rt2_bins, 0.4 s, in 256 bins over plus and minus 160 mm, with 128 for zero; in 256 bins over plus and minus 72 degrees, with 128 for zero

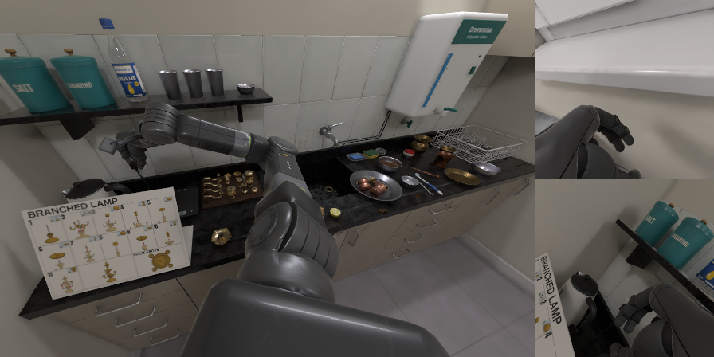R 492 -435 379, 37 -8 -93, 89 -26 38, 20, tips 15 30 124, 24 65 126, 6 64 125, -10 40 66, -21 39 59. L 269 649 256, 27 -7 -96, -27 -96 0, 30, tips 14 -24 124, 24 -69 126, 6 -69 126, -10 -40 66, -22 -39 59. Base. Head -77 38. Camera 9 -84 668, 18 -77 -62, -97 -22 0

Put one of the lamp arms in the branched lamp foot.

0 98 71 89 140 130 109 203 128 128 128 128 128 128 128 128 128 128 128 128 128 128 128 127 128 128 128 128 128 176 128 128 128 128 128 128 128 128 128 128 128 128 128 128 128 128 128 128 128 128
